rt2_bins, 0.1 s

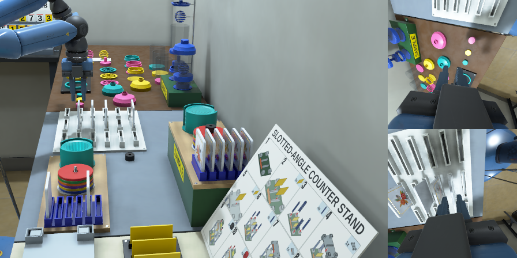R 410 51 113, 0 1 -100, -100 0 0, 22. L 407 332 211, 37 14 -92, -93 5 -36, 22. Base. Camera 463 -1539 630, 19 91 -37, 98 -19 5

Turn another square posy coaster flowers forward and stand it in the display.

0 128 128 125 128 128 128 195 128 128 128 128 128 128 197 128 128 128
